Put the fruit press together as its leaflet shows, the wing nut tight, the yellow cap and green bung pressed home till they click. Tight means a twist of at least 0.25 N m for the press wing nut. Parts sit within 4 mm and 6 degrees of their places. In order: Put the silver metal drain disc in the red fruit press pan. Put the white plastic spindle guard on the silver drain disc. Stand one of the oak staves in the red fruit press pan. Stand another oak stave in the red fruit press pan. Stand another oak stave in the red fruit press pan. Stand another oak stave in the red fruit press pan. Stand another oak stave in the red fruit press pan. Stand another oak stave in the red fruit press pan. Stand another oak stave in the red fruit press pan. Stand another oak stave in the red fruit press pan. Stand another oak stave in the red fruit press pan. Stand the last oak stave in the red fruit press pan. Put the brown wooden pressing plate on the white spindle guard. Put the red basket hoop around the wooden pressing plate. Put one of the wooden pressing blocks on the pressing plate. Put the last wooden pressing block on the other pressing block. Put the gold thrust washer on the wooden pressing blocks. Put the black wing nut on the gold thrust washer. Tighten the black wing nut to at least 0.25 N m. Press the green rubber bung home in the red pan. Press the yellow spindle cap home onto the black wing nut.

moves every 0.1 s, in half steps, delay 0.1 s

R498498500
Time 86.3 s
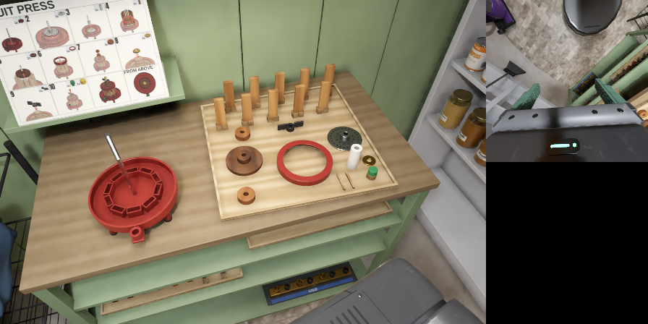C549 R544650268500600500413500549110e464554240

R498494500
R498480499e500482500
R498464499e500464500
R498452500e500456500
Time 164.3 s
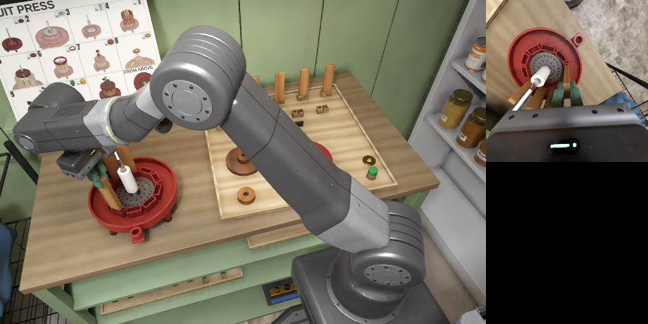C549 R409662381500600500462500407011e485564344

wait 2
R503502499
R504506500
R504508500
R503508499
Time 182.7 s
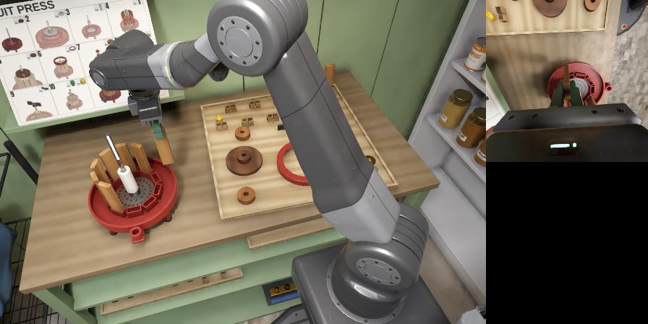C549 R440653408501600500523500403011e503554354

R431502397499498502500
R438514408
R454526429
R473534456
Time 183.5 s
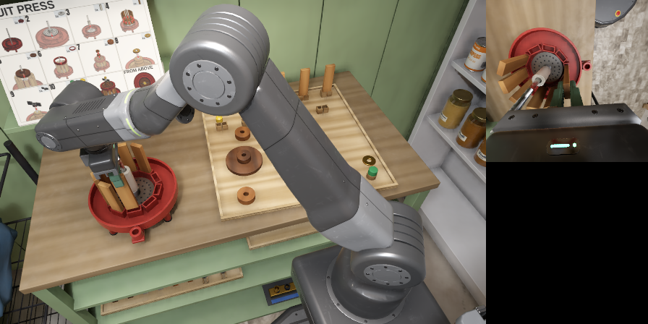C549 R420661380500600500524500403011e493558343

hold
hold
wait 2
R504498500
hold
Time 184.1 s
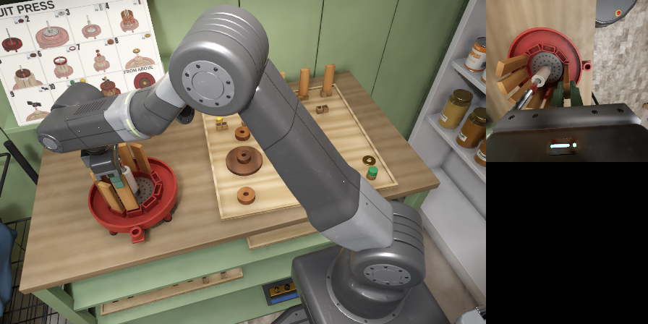C549 R420662380500600500524500403011e492558343

hold
hold
R500500500
R500502500
R500506500
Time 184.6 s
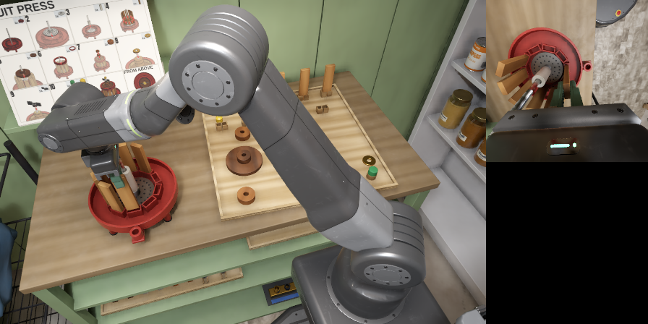C549 R420662381500600500524500403011e492558343

R503508499
R503508499
R503508499
R503510499
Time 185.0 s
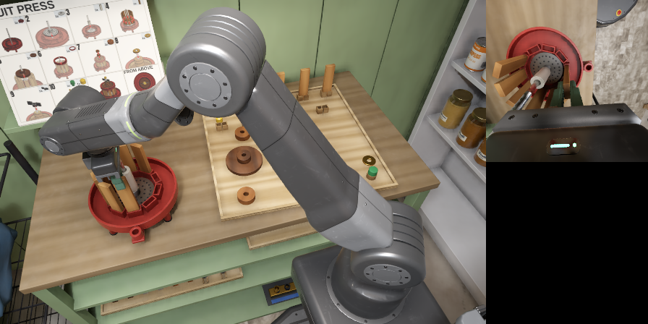C549 R420664381500600500524500403011e492559343

R503510499
R501508498
R501508498
R503510499
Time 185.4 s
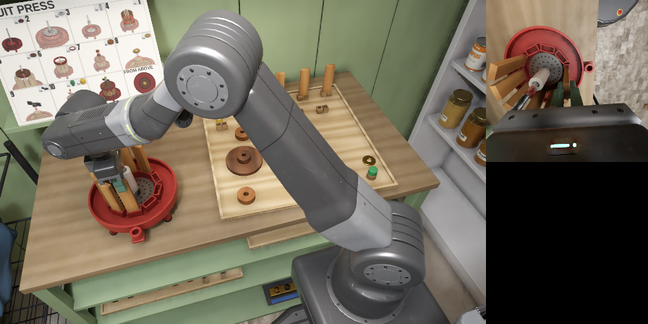C549 R420666381500600500524500403011e491560343

R503510499
R503510499
R503508499
R503504499
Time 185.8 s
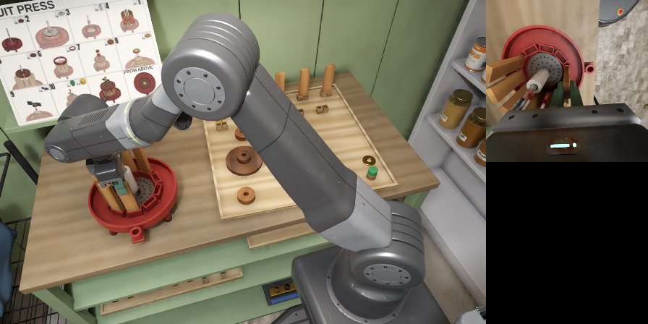C549 R420669381500600500524500403011e490561344

hold
R503500499
hold
R503500499500500500515
R503500499500500500513
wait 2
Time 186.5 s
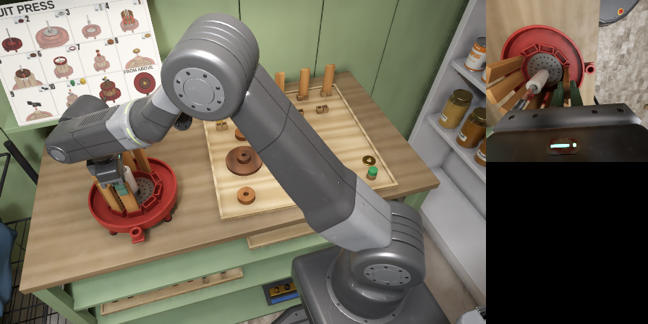C549 R420669381500600500524500403017e489561344

R503496499
R503478499
R503454499
R510434503
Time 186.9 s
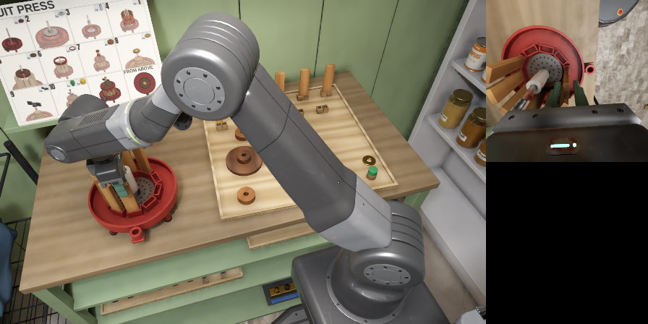C549 R420668381500600500524500403024e490560344

R521424512
R548436528500502500500
R575460546
R592482561
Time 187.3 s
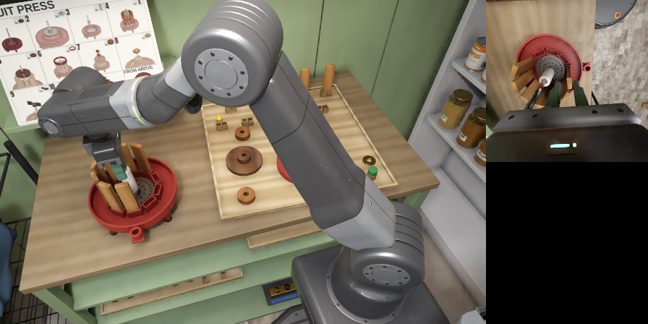C549 R425654384500600500523500403024e498554343

R597498571500500500504
R595506579500502500500
R591508586
R586508590501502498500
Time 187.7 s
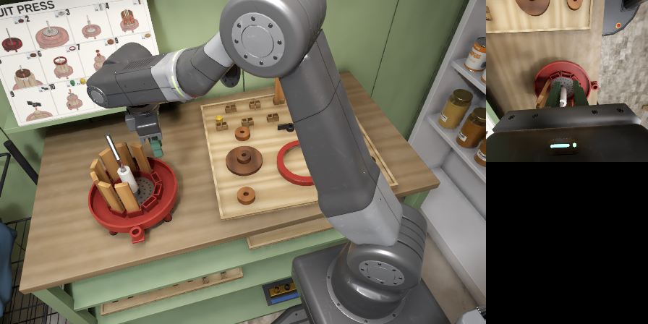C549 R446652399499600500522500403024e509549349

R582506593
R581506594
R580508596
R579508595501502498500
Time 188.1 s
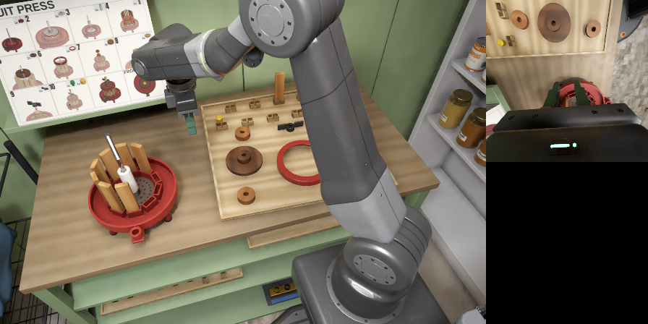C549 R464654420500600500522500402028e515549358

R578506597
R578506597502502501505
R578506597502502501500
R578506597
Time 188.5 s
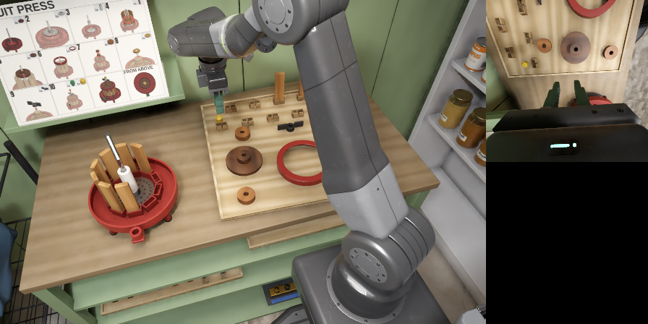C549 R481656441500600500521500402028e519552370

R575508597501502498500
R575510597501502498505
R575510597502502501497
R575512597502502501500
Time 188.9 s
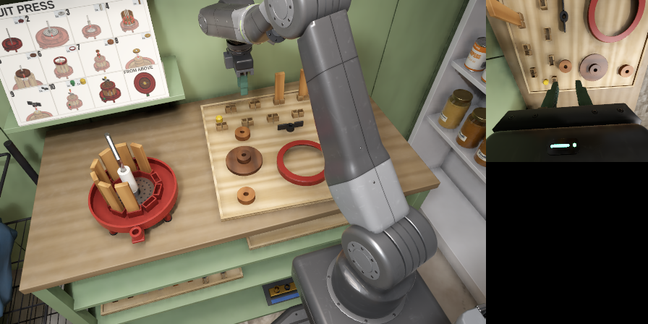C549 R497658463500600500519500402033e524559384

R573514596
R573520596
R572524594501502498500
R568532586
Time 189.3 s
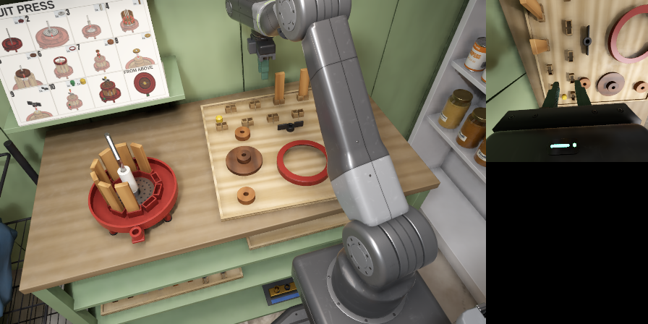C549 R514662485500600500518500402030e529570400

R559542577
R540550551
R519554523
R506548506
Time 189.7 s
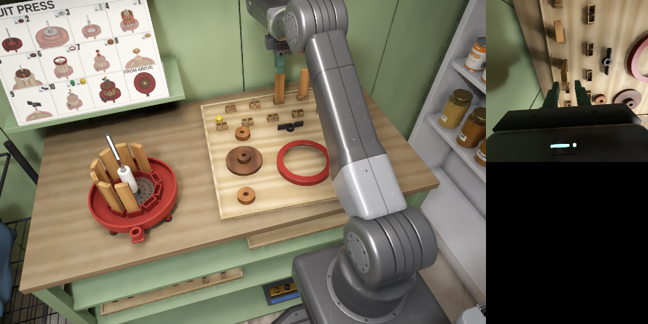C549 R526671502500600499518499402030e533586413

R503540499
R501522498
hold
R499498497
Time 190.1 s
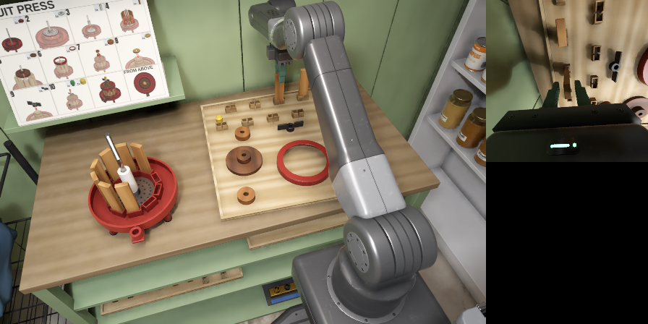C549 R527680503500600500518500402030e533590415

hold
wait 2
R499498497
R498498496
hold
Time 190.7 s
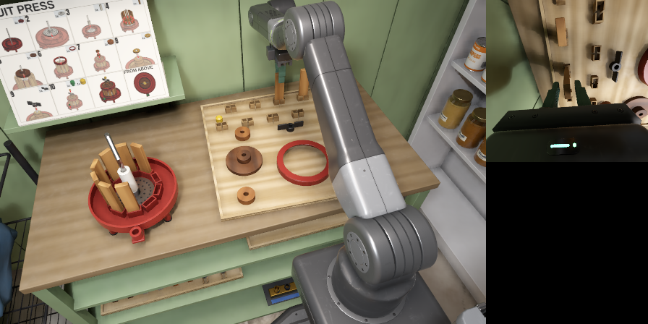C549 R527680503500600500518500402030e533590415

hold
hold
R501500498500500500470
hold
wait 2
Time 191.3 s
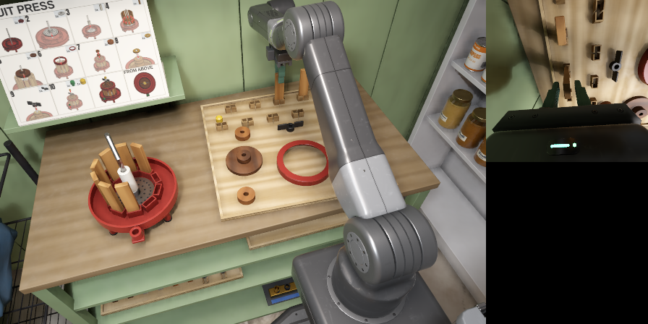C549 R527680502500600500518500402030e533590415

hold
hold
R501488498
R501468498
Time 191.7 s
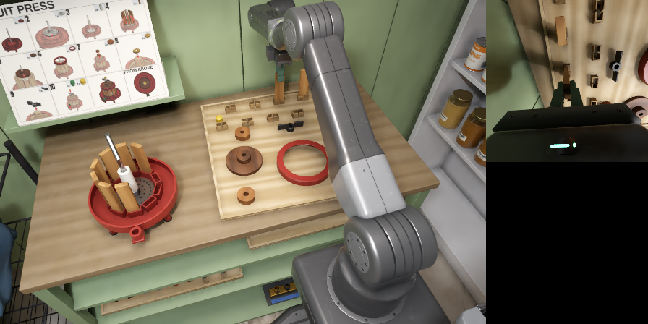C549 R527680502500600500518500402011e533590415

R499454495
R496454491500502500500
R483460481500504500500
R462466462500510500500
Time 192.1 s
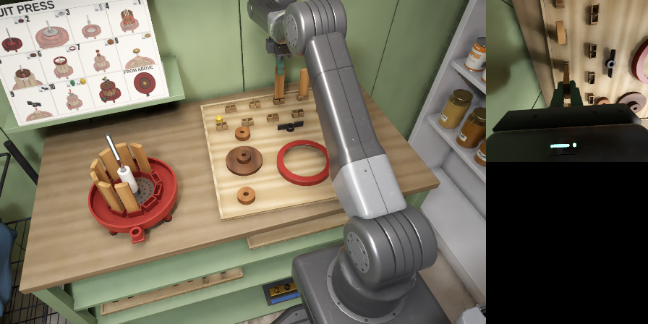C549 R526672502500600500517500401011e533586413

R440468439500516500500
R426468424500522500500
R420472416500526500500
R416474414499530502500
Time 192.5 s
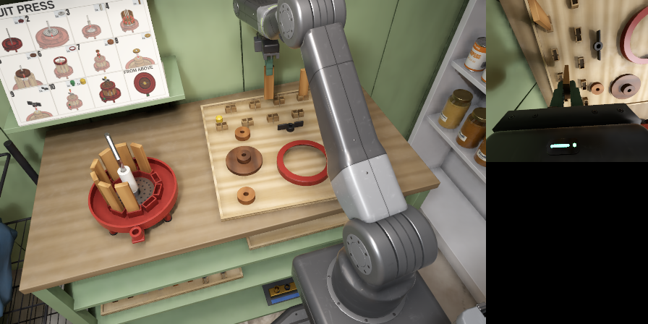C549 R514665490500600500505500400011e529575404

R416476414499532502500
R416478414500534500500
R416478414500536500500
R417478412497538501500
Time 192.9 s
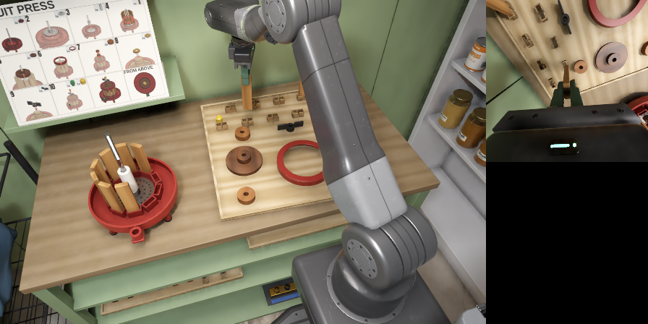C549 R496660472500600501481501402011e522565390

R419480413497538501500
R418482415500538500500
R416482414500538500500
R416482414499538502500
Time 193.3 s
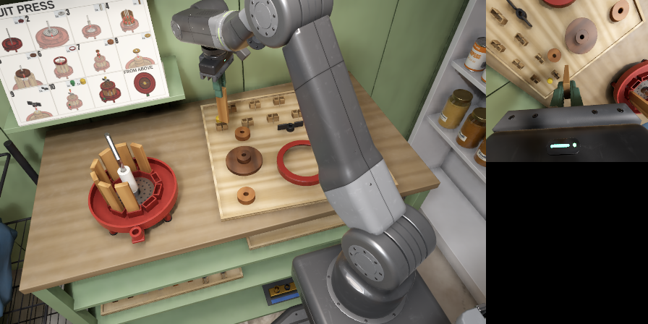C549 R477656453501600500453501411011e515559378

R419484413499538502500
R419486413499536502500
R417488412500532500500
R416492414500530500500
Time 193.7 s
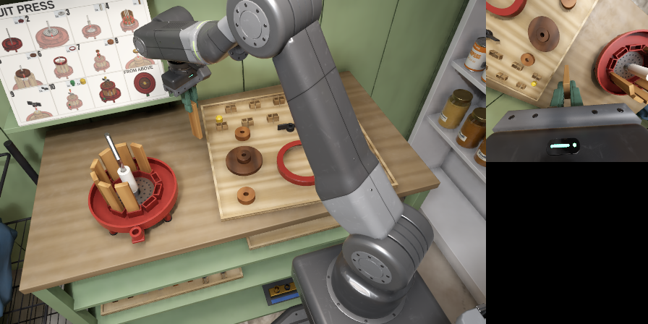C549 R458653434500600500430500428011e509556367

R418496415499526502500
R421502414499522502500
R429512423499518502500
R447526444
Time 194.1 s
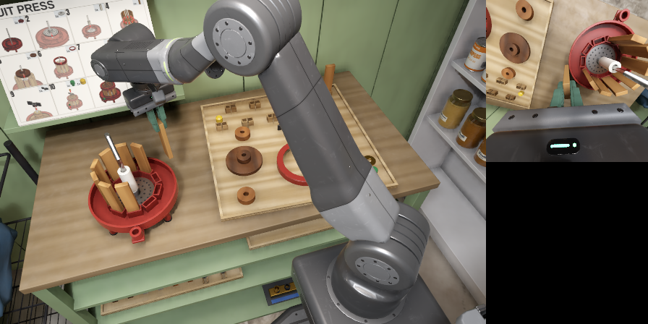C549 R439653415501600500417500444011e502556358

R469536466
R489536484
R500526496500500500500
R503510499
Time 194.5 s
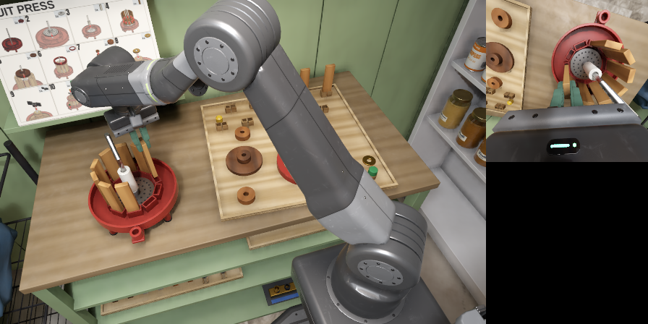C549 R431660407500600500415500447011e496559355

hold
hold
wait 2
R505498499
hold
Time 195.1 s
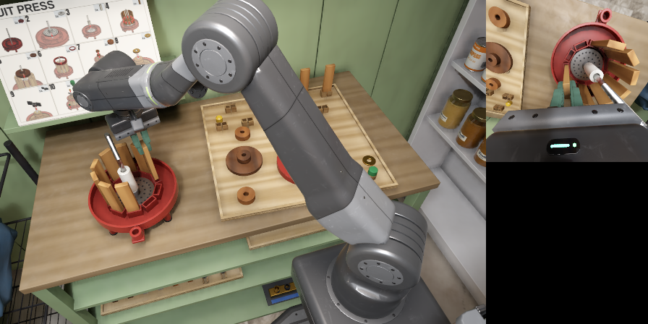C549 R431662407500600500415500447011e495560356

hold
hold
R503500499
R502502501502502501500
R502504501
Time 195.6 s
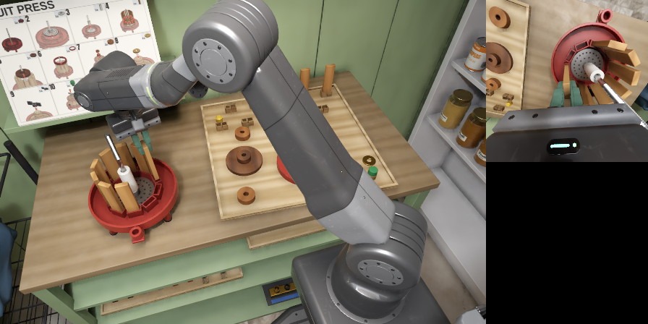C549 R431662407500600500415500447011e495560356

R501508498
R502510497
R504510498
R503508499
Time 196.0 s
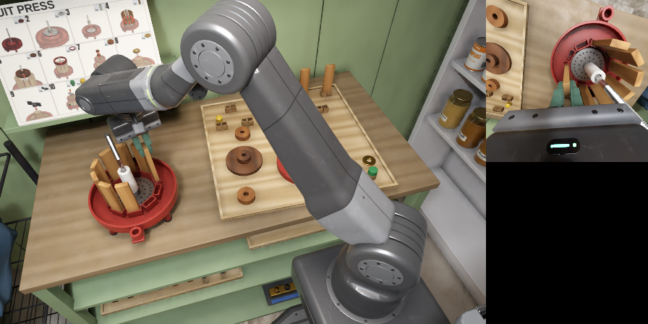C549 R431664407500600500415500448011e495560356

R503508499
R503508499
R503510499
R501510498
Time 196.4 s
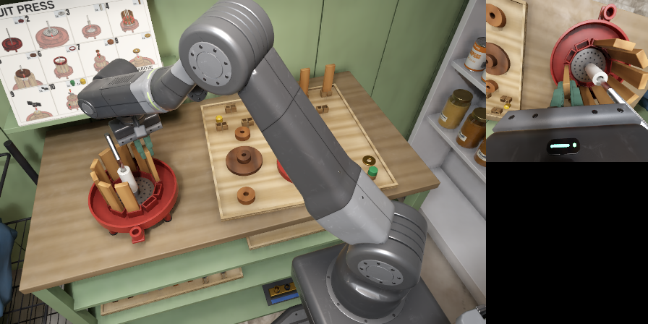C549 R431667407500600500415500448011e494561356

R501508498
R503508499
R503508499
hold
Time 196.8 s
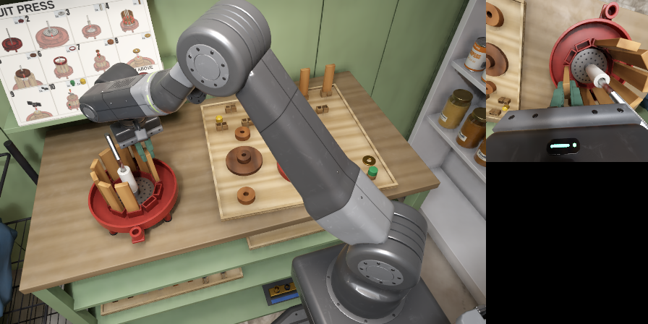C549 R431669407500600500415500448011e493562357

hold
hold
R503498499500500500514
R503498499500500500513
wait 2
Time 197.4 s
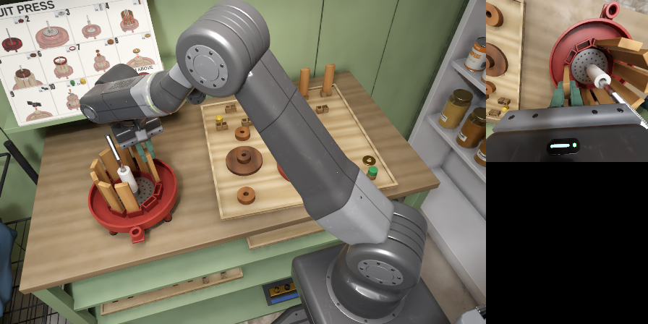C549 R431670407500600500415500448011e493563357

hold
hold
R502492497
R502470497
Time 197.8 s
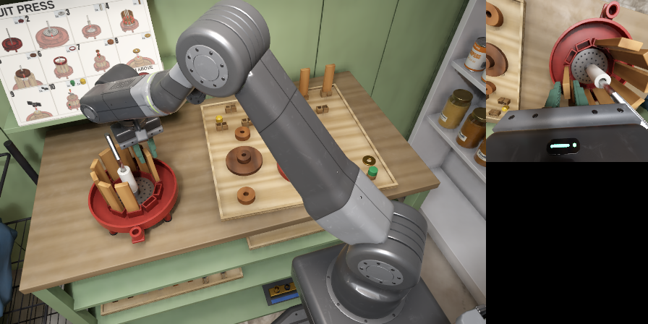C549 R431670407500600500415500448024e493563357

R504454500
R509454505
R521466515500496500500
R546476536500490500500
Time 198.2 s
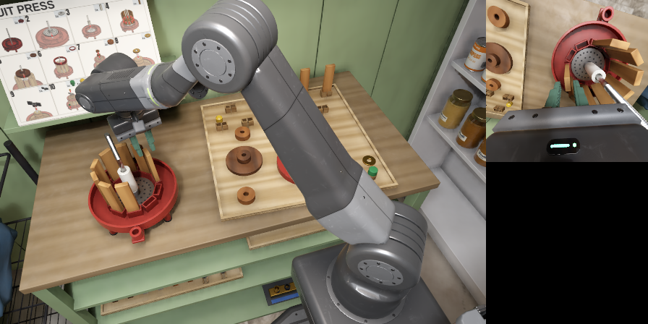C549 R432662407500600500415500448024e496560356

R570482558500486500500
R587488572500482500500
R598492578500476500504
R600496582500472500500
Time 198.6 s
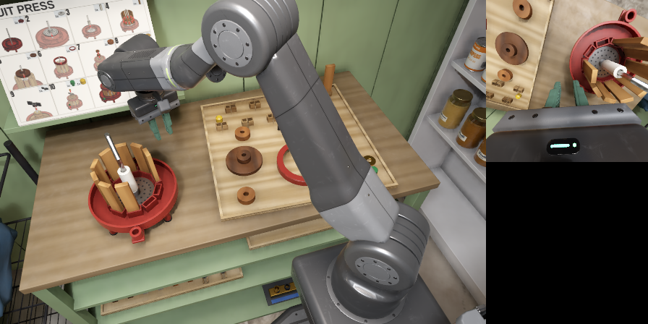C549 R445658419500600500421500439024e503556361

R600498582500470500500
R600500582500468500500
R600500582501466498500
R600500582501464498500
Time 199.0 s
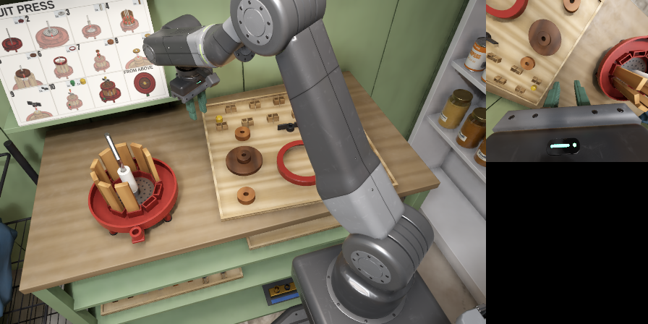C549 R467658437500600499437499423028e512555370

R601500580502464501500
R601502580502464501500
R600502582501464498505
R600504582501464498500
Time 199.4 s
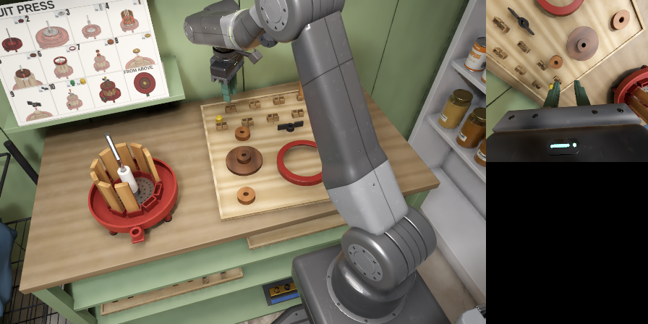C549 R489658456499600500460499408028e521557380

R600506582501464498500
R601506580501466498500
R598508581502468501497
R598510581502468501500
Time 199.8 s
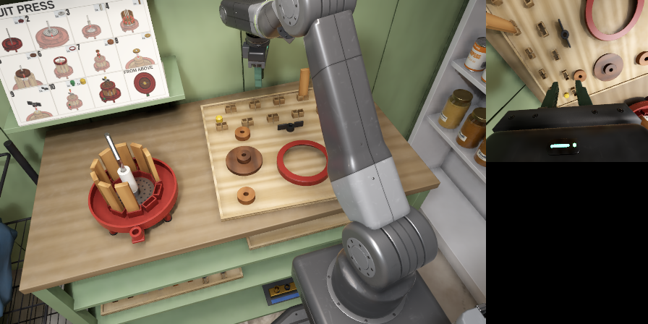C549 R511660474500600500486500401033e529563392

R598512581501470498500
R597516580501474498500
R595522579500478500500
R589530573502484501500
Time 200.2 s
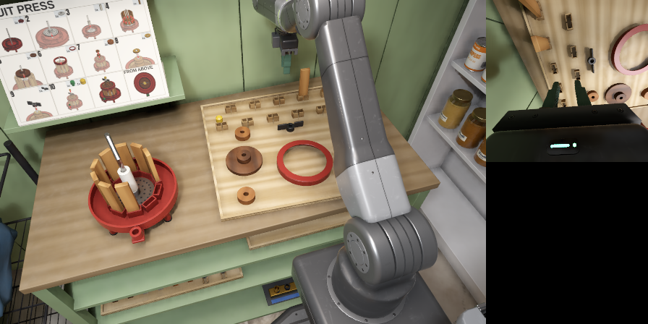C549 R532663492500600500509500400030e538574405

R576540561503490499500
R546548536
R519552516500498500500
R505546503
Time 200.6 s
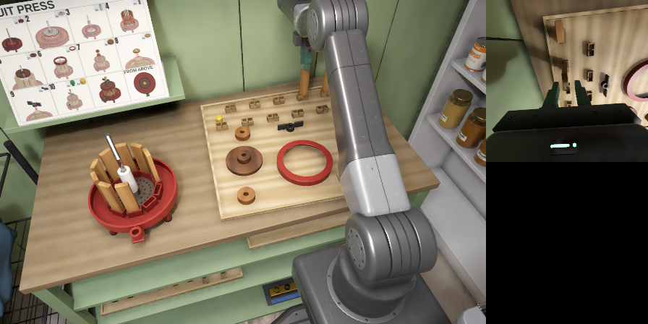C549 R549672506500600500517500401030e545588416

R501536498
R499518497
hold
hold
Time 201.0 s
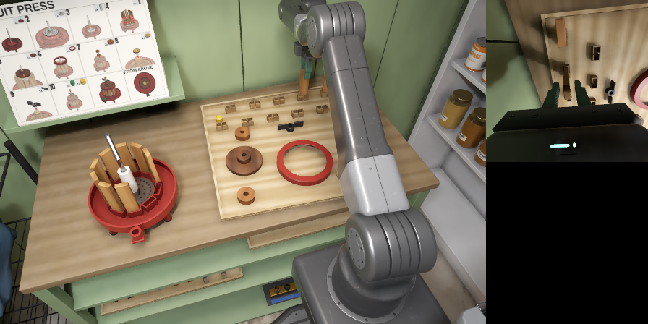C549 R549680506500600499518499402030e545592419

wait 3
R498498496
hold
R498498496
hold
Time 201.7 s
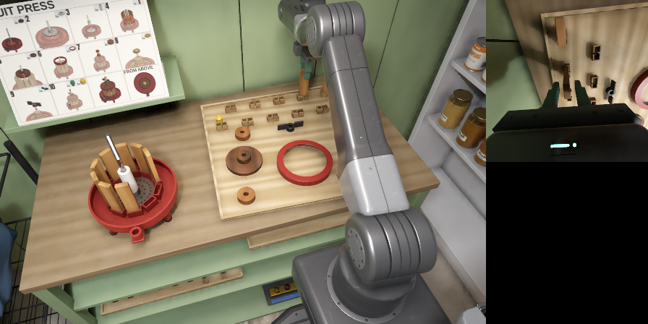C549 R549680506500600500518500402030e545591418

hold
R499498497501500498470
hold
hold
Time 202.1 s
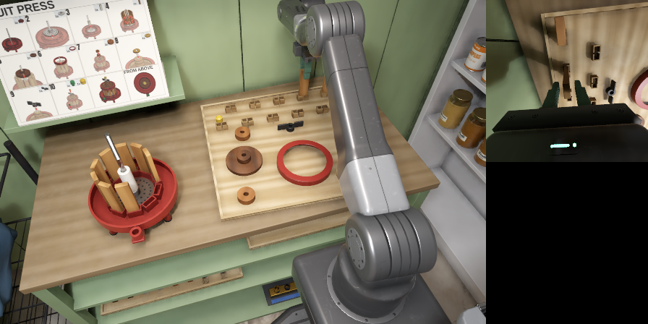C549 R549680506500600500518500402030e545591418

R501498498
hold
hold
R499492497
R499472497
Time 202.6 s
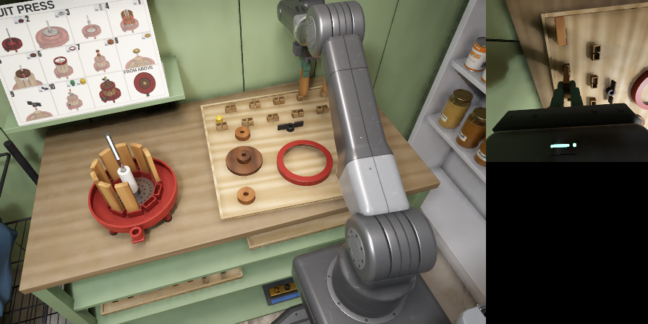C549 R549680506500600500518500402011e545591418

R498452496
R492442490
R479446476500496500500
R454450452500494500500
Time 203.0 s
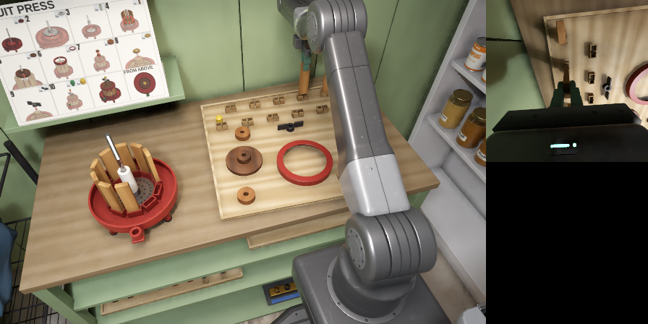C549 R548671506500600500518500402011e544587416

R432456430499492502500
R419462417500488500500
R416470414500486500500
R416476411500486500500
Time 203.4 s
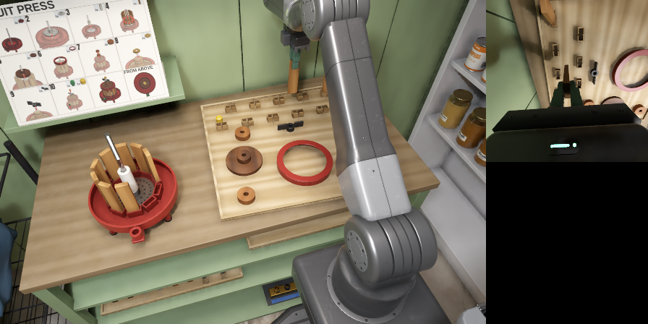C549 R535662492500600500524500403011e539573404

R416480411499486502500
R414482410497484501500
R413482412498484499500
R415484413500484500500
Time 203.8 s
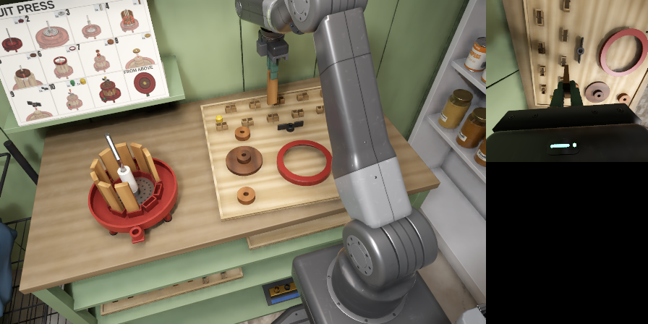C549 R516658473500600500535500406011e531561390

R416484411499482502500
R416486411499482502500
R416488411500482500500
R416488411500482500500
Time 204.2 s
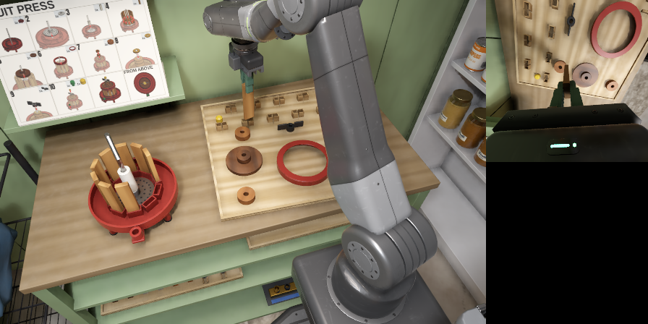C549 R496655454500600500547500412011e525553376

R416488411499482502500
R416490411499482502500
R416490411499482502500
R416490411500484500500
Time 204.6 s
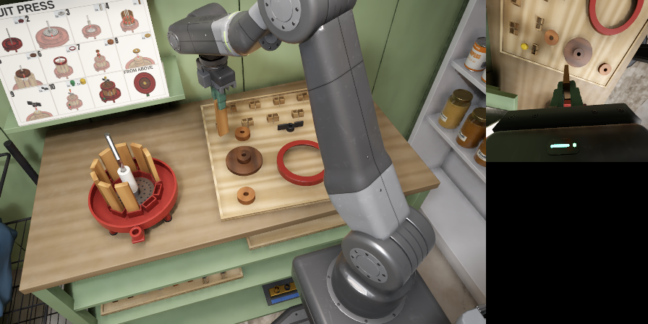C549 R477653434500600500559500419011e520550365

R416492411500484500500
R416496411497484501500
R417496412497486501500
R417500412499486502500
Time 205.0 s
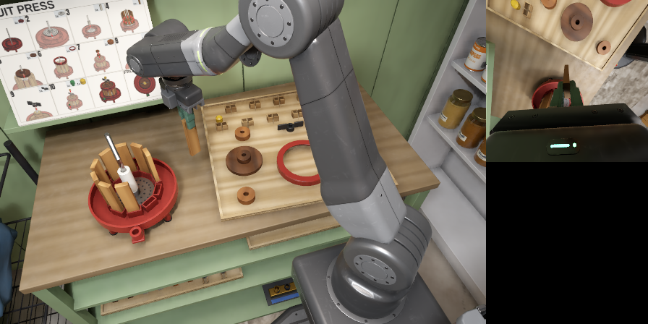C549 R458651415501600500569500427011e513549355

R416502411499488502500
R417508412499490502500
R425516419500492500500
R442526438
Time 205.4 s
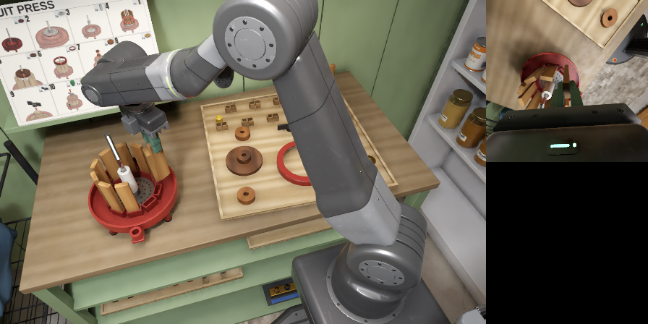C549 R439652396500600500575500434011e505551348

R463534457
R483536481
R497530494
R503516499
